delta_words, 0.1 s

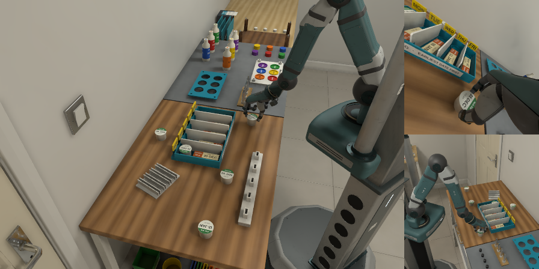R 212 828 1076, -4 100 -5, -83 0 56, 26, tips 15 18 124, 15 74 125, 6 44 68. Base. Camera 866, -1 65 76, 100 1 0

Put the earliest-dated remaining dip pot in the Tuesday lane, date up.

R up 20 close 15t501508499i501491498m500500497
